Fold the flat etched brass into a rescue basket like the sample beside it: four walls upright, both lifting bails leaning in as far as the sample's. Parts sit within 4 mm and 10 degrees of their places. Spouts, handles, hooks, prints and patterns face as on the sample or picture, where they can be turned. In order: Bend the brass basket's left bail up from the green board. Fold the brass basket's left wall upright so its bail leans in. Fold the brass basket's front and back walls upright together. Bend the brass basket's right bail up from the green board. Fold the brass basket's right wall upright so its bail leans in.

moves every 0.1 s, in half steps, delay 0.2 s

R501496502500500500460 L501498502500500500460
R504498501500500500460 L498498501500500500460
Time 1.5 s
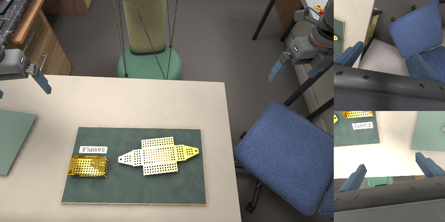C561 R410615326500600500401500485110e322576416 L591616343500600500599500515110e648575456

R511500501499500498460 L493500498499500503460
R522506497500500494460 L483504493499500504460
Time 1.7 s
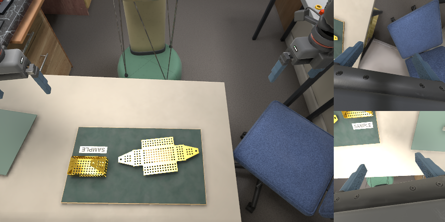C561 R411615326500600500401500485086e322576416 L591616343500600500599500515106e648575456

R535508493501500489460 L475510487500500506460
R555514488502500487460 L464518480499500509466
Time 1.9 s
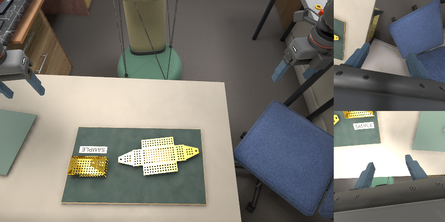C561 R413616325502600500401502485047e323577415 L590616342498600500599502515066e648576455

R568520484503500482472 L453522473497500511500
R582526482502500480500 L441526468497500516500
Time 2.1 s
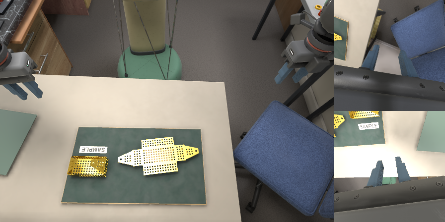C561 R418618324507600501401507486006e325578412 L586618340496600500599504515032e646577453

R592530479503502476500e551526456 L434530465497500518500e465522450
R602532478502502474500 L431534461497502518500
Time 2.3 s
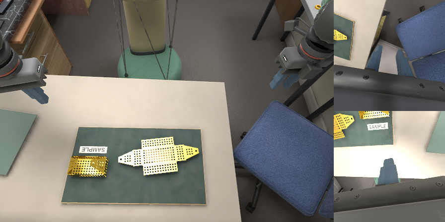C561 R427621322514599502402514486000e329581409 L580621336490600499598510514032e644580450

R604534477502500474500 L430534460497502518500
R602534478502500474500 L433536461497500518500
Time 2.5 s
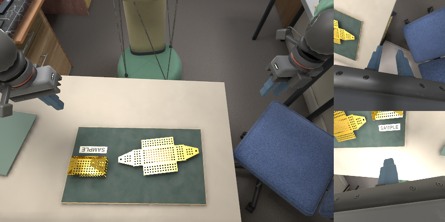C561 R437625319523597503404523487000e333583405 L573625332484599498598516514032e641581445

R600536478504500473500 L431536461495500518500
R600536478503500472500e562546459 L431538461495500518500
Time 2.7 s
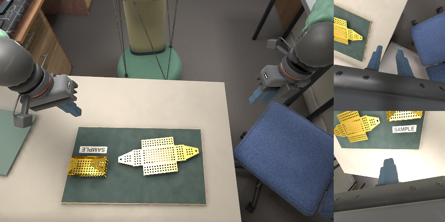C561 R448629316531595504406532487000e339587401 L566629328478597498597522514032e638585441

R600540476502502472500 L431540463495500518500e457538453
R600540476502502474500 L433540463498500520500
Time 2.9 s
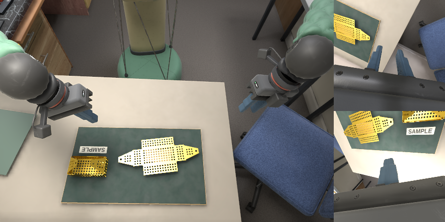C561 R459633314541591506410541487000e344591397 L558634323471596496595529513032e634589437

R598540479502500474500 L433542463498500520500
R596544479502500474500 L438548463495500518500
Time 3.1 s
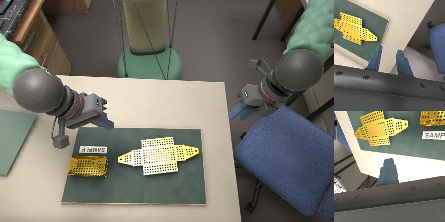C561 R470638311549587507414550489000e350596394 L551638319465593496593536513032e631592434

R592548479502502474500 L441548467495500516500
R586550481502502474500 L444548470497502516500e454548467
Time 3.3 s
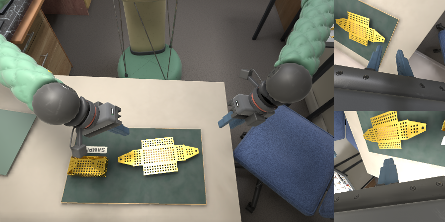C561 R480642308557582508419557489000e356602391 L545644315458591495590542512032e627597430

R575548484501502477500 L452546474497500516500
R559544487500500481500 L462542481498500513500
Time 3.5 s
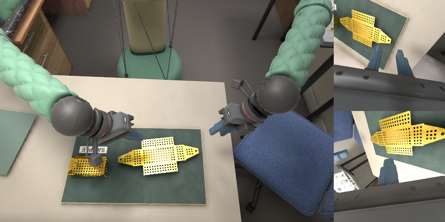C561 R489648306564576509425565490000e362609389 L539649311453588494587547511032e623602427

R548546491501500483500 L472542486497500511500
R535538493502500487500 L480536490497500509500
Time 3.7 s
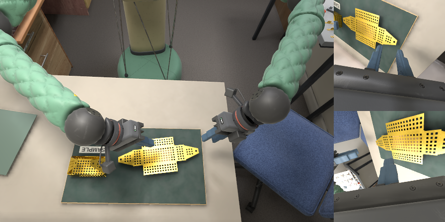C561 R496653304569571509429570491000e366614388 L534654309449586494585552511032e621606426

R522534497501502489500 L488530495499500509500
R513524500499502492500 L494520500
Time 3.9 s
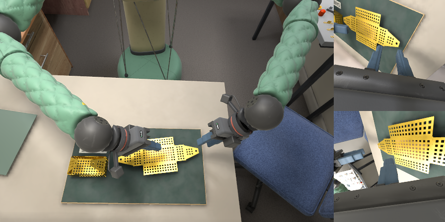C561 R500658303573568510433574491000e370619388 L532659307446584493583555511032e619610425

R504514501 L497512503499500503500
R501506502501500497500 L498504501
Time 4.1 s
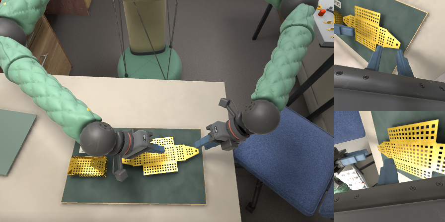C561 R502661303575565509435576492000e370622389 L532662307444582493582557511032e619612425

hold
hold
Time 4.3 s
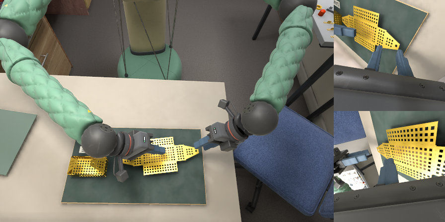C561 R502662303576564509436576492000e371623389 L531662307443582493581557510032e619613425

hold
hold
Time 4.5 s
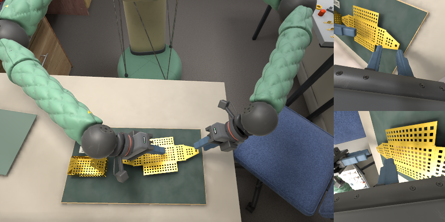C561 R502663303576564510436577492000e371624389 L531663307443582493581557510032e619613425

hold
R499494503 L499494504
R499492503 L499492504
hold
R499496503
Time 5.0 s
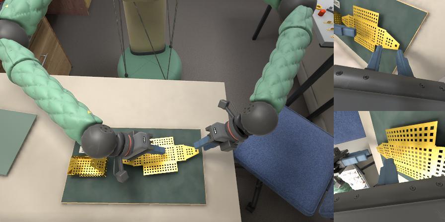C561 R502662303576564510436577492000e371623389 L531662307443582493581557510032e619613426

hold
hold
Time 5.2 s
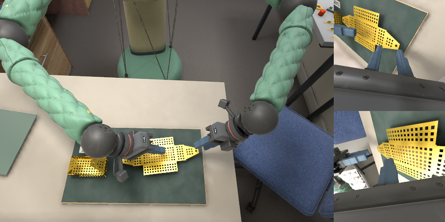C561 R502662303576564510436577492000e371623389 L531662307443582493581557510032e619613426

R499504503 L499504503
R499512503 L497512503
R499522503 L494524502e479516488
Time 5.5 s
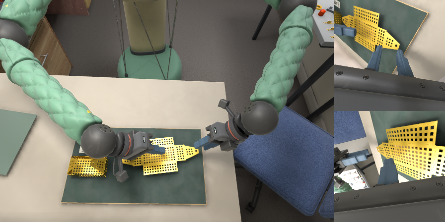C561 R502662303576564510436577492000e371624389 L531662307443582493581557510032e619613426

R499526503498500501500 L492532501e477518487
R499526503 L492532502
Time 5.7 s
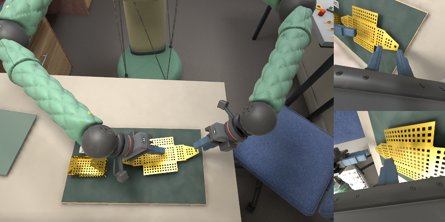C561 R502665303576564510436577492000e371625389 L531665307443582493581557510032e618614425

R499520503 L492528502
R499512503 L492518501501500502500
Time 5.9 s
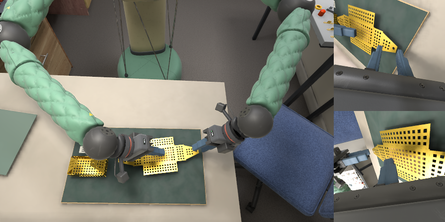C561 R501668303576565509436576492000e371626390 L530669307443582493581557510032e618615425

R499508503 L489508499
R500504500 L487498500
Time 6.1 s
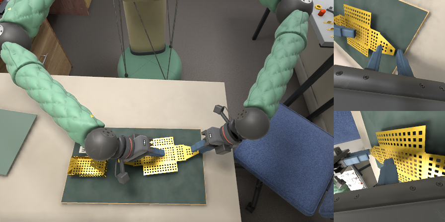C561 R501670303576565509436576492000e371627390 L529672307443582493581558510032e617617425

R500504500 L488494502
L492488502499500503500
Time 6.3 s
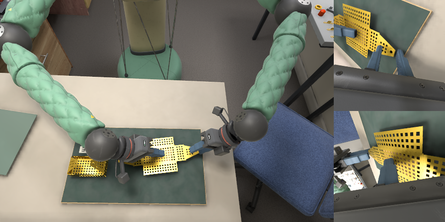C561 R501671303576565509436576492000e371628390 L528672307443582493581558510032e616617424

L496480501499500504500
L496468499499500509500
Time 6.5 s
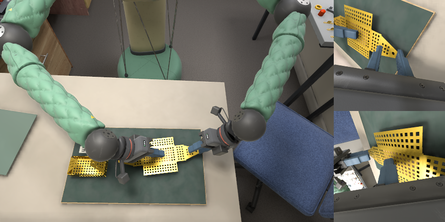C561 R501671303576564509436577491000e371628390 L527671307442581493581558510032e616617424

L489460499499500511500
L481458500498500513500
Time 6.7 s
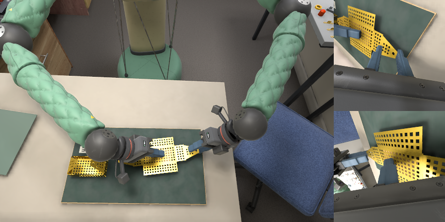C561 R501671303576564509436577492000e371628390 L527668307440580493579561510032e617617425

L470460499499500515500e482508491
L468470498498500513500
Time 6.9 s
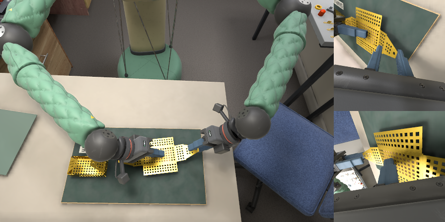C561 R501671303576564509436577492000e371628390 L525664306436577492576564510032e617618425

L470476497498500513500
L484498501499500509500
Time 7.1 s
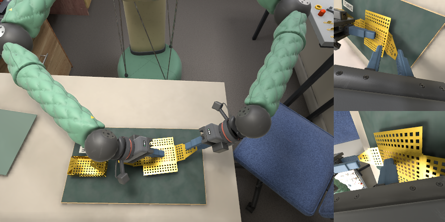C561 R501671303576564509436577492000e371628390 L522661306432573492573568509032e616617424

L499518503500500506500
L505522503
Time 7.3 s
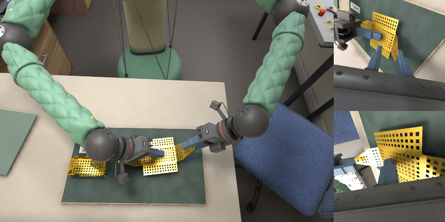C561 R501671303576564509436577492000e372628390 L520661306430571491570571509032e615619424

L505516503
hold
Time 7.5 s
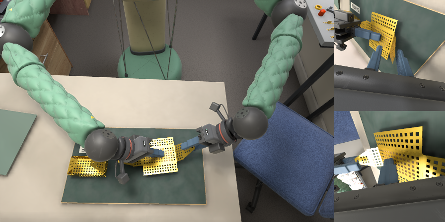C561 R501671303576564509436577492000e371628390 L520663306429570492569572509032e615621425

hold
hold
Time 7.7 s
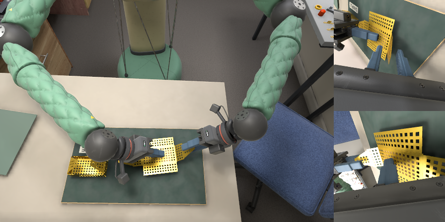C561 R501671303576564509436577492000e371628390 L521665306429570492569572509032e615622425

L500498500499498498468
L499498498
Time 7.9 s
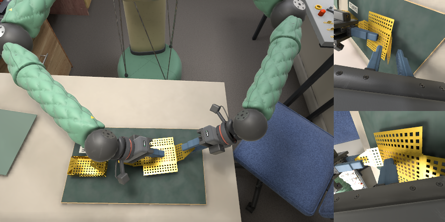C561 R501671303576564509436577492000e371628390 L521664306429570492569572509032e615622425

L499496498499500496500
L498496501501500489500
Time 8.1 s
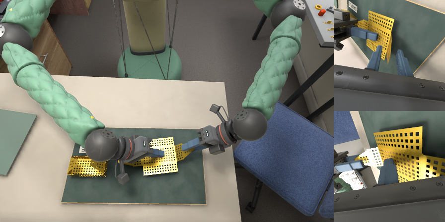C561 R501671303576564509436577492000e371628390 L521665305429570491569571509015e615622425

L499494503502500480500
L496494501503500472500
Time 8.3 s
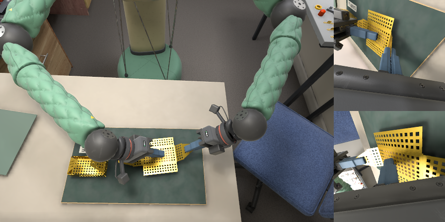C561 R501671303576564509436577492000e371628390 L520665305431572491572569509000e615621424

L494494502504500467500e466448465
L494494502505500463500
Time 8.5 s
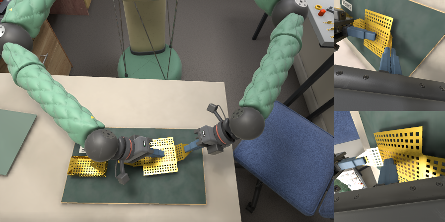C561 R501671303576564509436577492000e371628390 L520664305439579492578562510000e614616422

L494494502505500463500
L496494501505500463500
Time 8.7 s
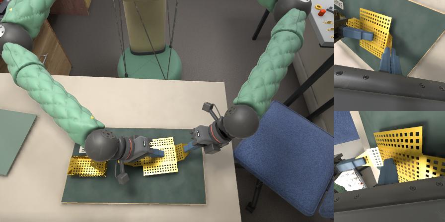C561 R501671303576564509436577492000e371628390 L520664305450586493585551511000e611609419

L496494501505500463500
L496496501505500463500
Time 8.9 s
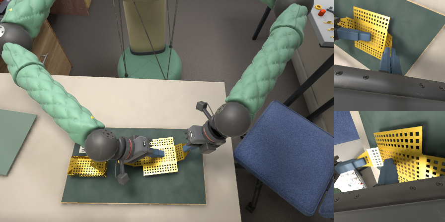C561 R501671303576564509436577492000e371628390 L519664305462592495592538512000e608604416

L494496502505500463500
L494496502505500465500
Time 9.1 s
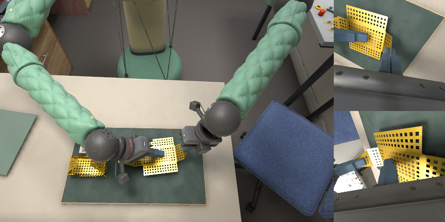C561 R501671303576564509436577492000e371628390 L519664305475597496596526513000e603599413

Re520508496 L496496501504500467500e435472467
L496496501503500472500
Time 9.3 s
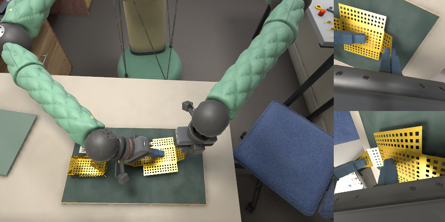C561 R501671303576564509436577492000e371628390 L518664305488599498598512513000e598595410

L498496501502500480500
L501496502503500489500
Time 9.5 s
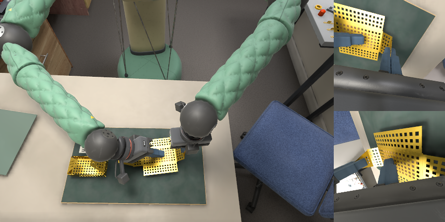C561 R501671303576564509436577492000e371628390 L518663305499600499599501513000e593591408

R501502504 L501496502501500496500
hold
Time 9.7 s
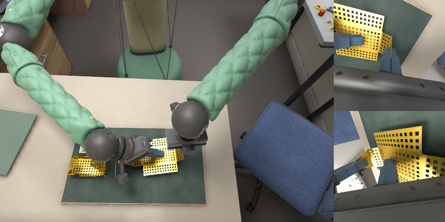C561 R501671303576564509436577492000e371628390 L518663305504600500599496513000e591590407

hold
L501496502500500500540
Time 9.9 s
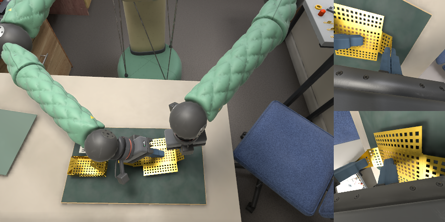C561 R501671303576564509436577492000e371628390 L518663305504600500599496513000e591590406

L501496502500500500540
L501496502500500500540
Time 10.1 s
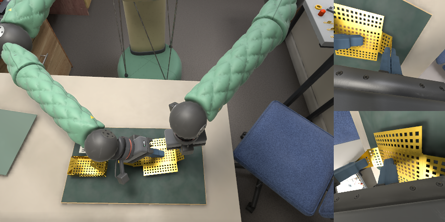C561 R501671303576564509436577492000e371628390 L518663305505600500599495513002e591590406

L501498502500500500537
hold
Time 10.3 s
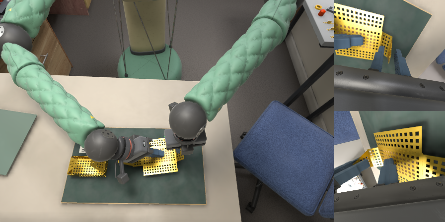C561 R501671303576564509436577492000e371628390 L518663305505600500599495513042e591590406

hold
L501498504499500504500
